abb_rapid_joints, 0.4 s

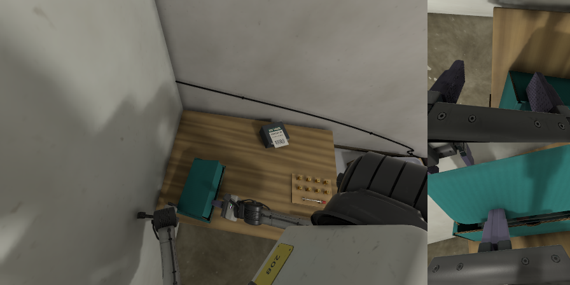R joints -32 11 -20 95 -26 1 24, 254 -119 119, 81 37 -46, 42 -91 0, 0. L joints 3 2 -35 80 -6 -75 61, 373 62 86, 16 6 -99, 42 -91 1, 94. Torso joints 674. Base. Head -49 66. Camera 199 -45 980, 27 -31 -91, -75 -66 0
T_ROB_R: MoveAbsJ [-32.2,10.9,-20.4,95.0,-26.2,1.2,23.6], vmax, fine, tool0;
T_ROB_R: g_MoveTo 0.0;
T_ROB_L: MoveAbsJ [2.5,1.6,-34.6,79.7,-5.7,-75.4,60.6], vmax, fine, tool0;
T_ROB_L: g_MoveTo 93.8;
Set_torso [673.8];
Set_base [0.0,0.0,0.0];
Set_head [-48.7,66.0];

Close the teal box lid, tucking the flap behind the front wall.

T_ROB_R: MoveAbsJ [-31.9,10.8,-20.6,94.9,-26.1,1.0,23.6], vmax, fine, tool0;
T_ROB_R: g_MoveTo 0.3;
T_ROB_L: MoveAbsJ [1.8,2.0,-34.6,86.5,-5.8,-81.6,59.7], vmax, fine, tool0;
T_ROB_L: g_MoveTo 94.0;
Set_base [0.0,0.1,0.0];
